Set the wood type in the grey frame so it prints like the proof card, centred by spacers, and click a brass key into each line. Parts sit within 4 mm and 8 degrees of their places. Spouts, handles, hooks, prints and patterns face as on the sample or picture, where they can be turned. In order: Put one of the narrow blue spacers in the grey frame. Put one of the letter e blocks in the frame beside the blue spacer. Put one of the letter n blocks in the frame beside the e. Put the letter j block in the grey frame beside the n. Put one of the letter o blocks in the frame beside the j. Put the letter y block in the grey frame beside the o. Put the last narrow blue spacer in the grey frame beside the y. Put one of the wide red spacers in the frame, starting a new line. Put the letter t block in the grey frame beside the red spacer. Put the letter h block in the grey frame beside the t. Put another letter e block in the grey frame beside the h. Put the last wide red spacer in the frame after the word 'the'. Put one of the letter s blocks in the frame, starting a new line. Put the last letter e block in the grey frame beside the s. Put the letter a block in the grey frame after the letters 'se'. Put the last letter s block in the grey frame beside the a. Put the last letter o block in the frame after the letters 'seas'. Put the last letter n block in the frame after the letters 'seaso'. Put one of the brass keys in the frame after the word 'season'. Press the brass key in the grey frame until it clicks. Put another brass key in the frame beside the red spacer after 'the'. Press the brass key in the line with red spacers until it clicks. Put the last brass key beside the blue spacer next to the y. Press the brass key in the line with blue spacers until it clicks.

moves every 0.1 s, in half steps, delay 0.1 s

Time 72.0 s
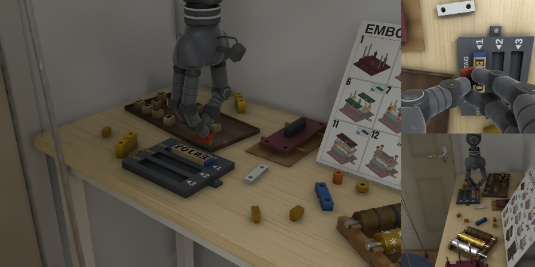C525 R497586433500600500424500434000t500492676i515514679m485505676e587460392

R476512461500508500500
R488510483498504500500
R495506493
hold
hold
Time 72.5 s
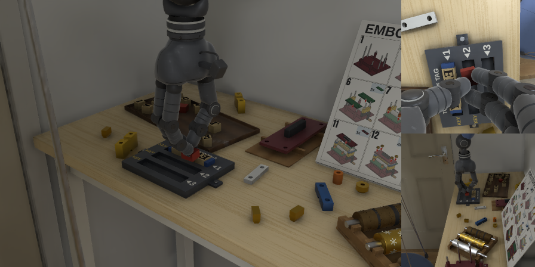C525 R493589426500600499421499439000t500492676i515514679m485505676e586463391

hold
R502506500500512502500
R506516501500522504500
R506520499500518504500e510506481
R502514496e503504490
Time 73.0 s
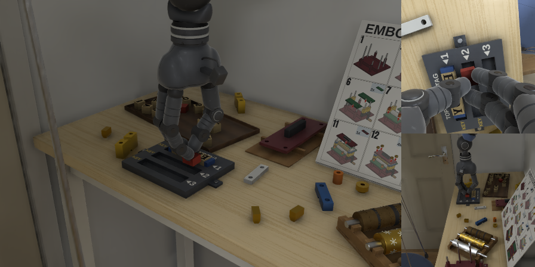C525 R494591427498600499415498447000t500492676i515514679m485505676e587465389

R498510498
R496506498
R496502498
R496502496
R498504496
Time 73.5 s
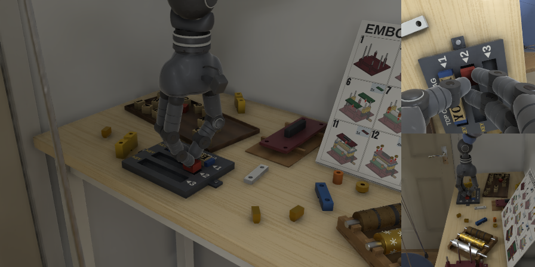C525 R494594426497600499415497448000t500492676i515514679m485505676e587466388

R500504496
R500504496
R500504498
hold
hold
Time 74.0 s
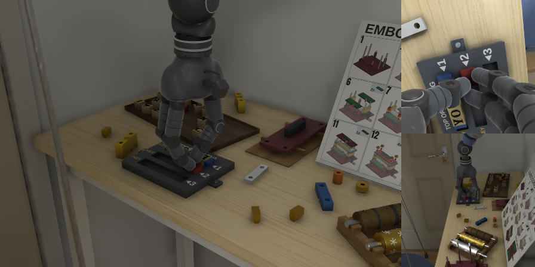C525 R494595426497600499415497448000t500492676i515514679m485505676e587467387

R498498498
hold
hold
hold
Rt500507496i500490496m500499499
Rt500501498i500494497m500503500
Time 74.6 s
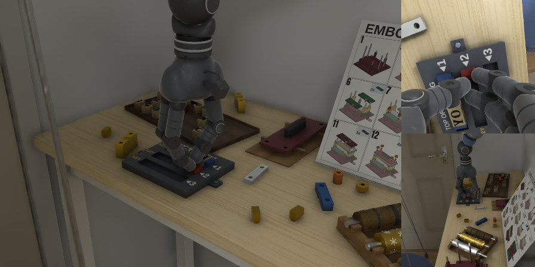C525 R494595425497600499415497448000t500492676i515514679m485505676e587467387

Rt500494500i500499498m500508502
Rt500492501i500501499m500508502
Rt500493501m500506502
hold
R498494500t500496500i500502500m500503500
